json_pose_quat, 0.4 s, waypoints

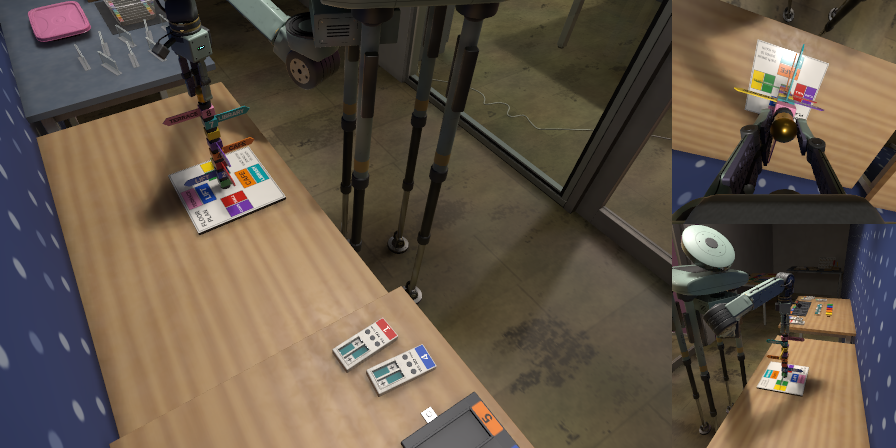R 501 151 332, 0 0 -100, -66 75 0, 30. Base. Camera 283 1124 944, -7 -65 -76, -99 10 0
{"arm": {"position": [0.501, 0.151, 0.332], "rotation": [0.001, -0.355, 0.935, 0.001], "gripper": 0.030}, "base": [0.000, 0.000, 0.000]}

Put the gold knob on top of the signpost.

{"arm": {"position": [0.500, 0.151, 0.331], "rotation": [-0.002, -0.059, 0.998, 0.002], "gripper": 0.020}}
